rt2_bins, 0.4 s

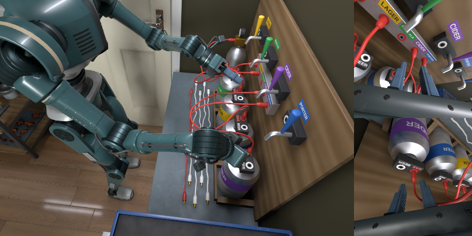R 625 -259 303, 58 38 -73, -67 72 -15, 28. L 625 -5 376, 87 -31 -39, 0 -77 63, 28. Base. Camera 454 -582 839, -5 63 -78, 99 10 2

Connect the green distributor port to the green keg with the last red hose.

0 91 113 158 74 124 148 189 67 143 127 117 108 163 189 128 128 128
